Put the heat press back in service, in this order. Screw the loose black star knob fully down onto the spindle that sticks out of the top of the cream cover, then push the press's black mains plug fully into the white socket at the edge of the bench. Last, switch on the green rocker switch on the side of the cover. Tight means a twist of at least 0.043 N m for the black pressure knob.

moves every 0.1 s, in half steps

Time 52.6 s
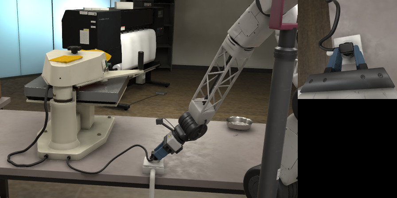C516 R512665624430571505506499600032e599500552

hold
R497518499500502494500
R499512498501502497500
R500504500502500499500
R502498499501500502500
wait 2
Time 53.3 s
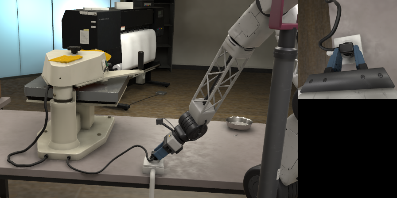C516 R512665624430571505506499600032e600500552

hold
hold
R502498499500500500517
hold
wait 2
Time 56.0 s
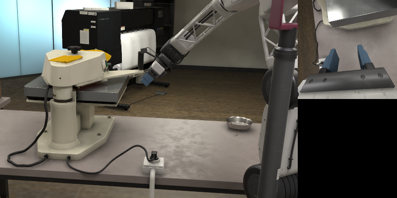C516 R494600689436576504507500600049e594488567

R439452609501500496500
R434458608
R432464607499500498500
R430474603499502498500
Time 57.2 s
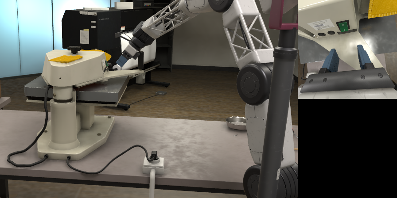C516 R464590733439579504507500600049e571500604

R500502500
hold
hold
hold
R496502499500500500460
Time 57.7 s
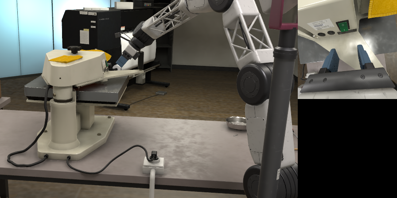C516 R464591733439579505507500600049e571500604

R490506501500500500460
R482510502500500500460
R477512502
R475512500500500500460
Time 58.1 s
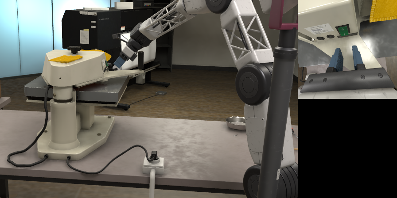C516 R460593733439579504507500600019e569501605

R473512501
R475510500
R479510501
R484508502
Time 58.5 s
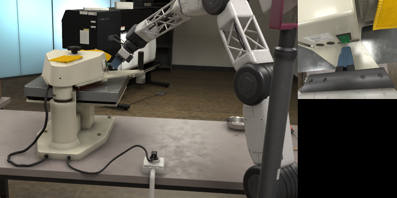C516 R455595733439579504507500600000e566503607

R486508503
R488506502
R489504500
R491504499
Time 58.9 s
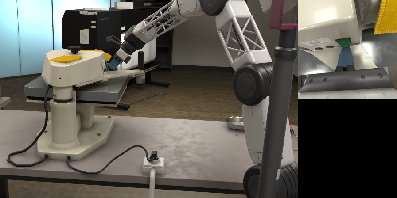C516 R453596734439579505507500600000e564504608

R489504500
R492506501
R489506500
hold
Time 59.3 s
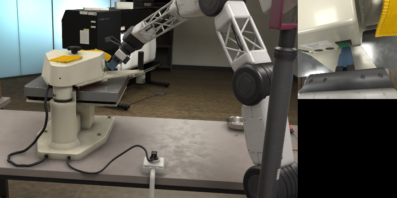C516 R452597734439579504507500600000e563504609

hold
R506496500500500500540
R516490498500500500540
R532478495500500500540
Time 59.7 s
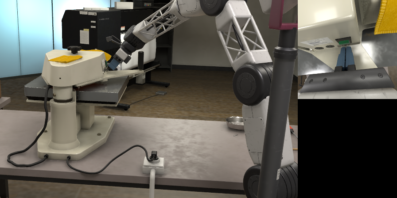C516 R454595733439579504507500600008e564504608

R547466490500500500540
R558448484500500500540
R562438478500500500540
R556430474
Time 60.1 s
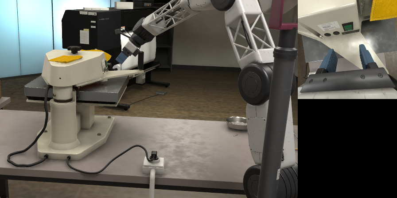C516 R466584730438579505507500600065e572499601

R546440475
R532454482
R521470488
R511486494
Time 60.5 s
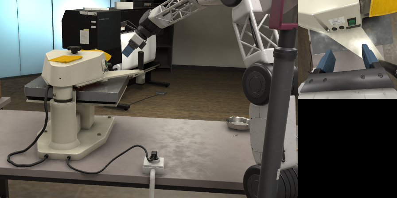C516 R472576726439579505507500600069e578495593

hold
hold
hold
hold
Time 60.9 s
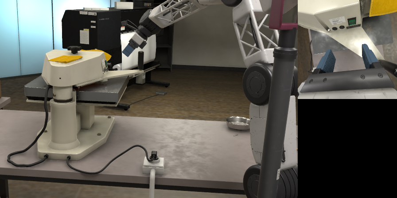C516 R472575726439579505507500600069e578494593

hold
hold
hold
hold
hold
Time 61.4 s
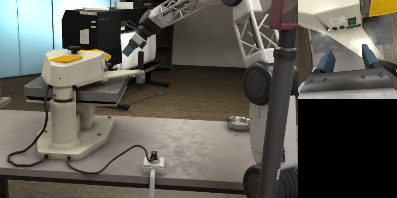C516 R472575726439579505507500600069e578494593

hold
hold
hold
hold
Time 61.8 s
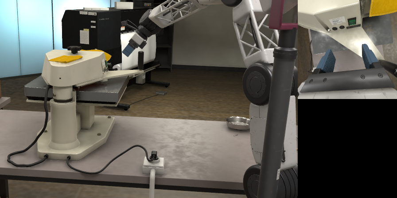C516 R472575726439579505507500600069e578494593

hold
hold
hold
hold
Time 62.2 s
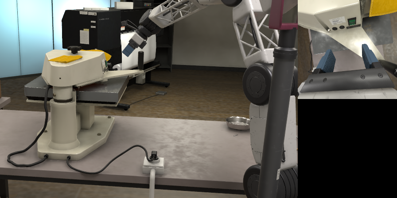C516 R472575726439579505507500600069e578494593

done
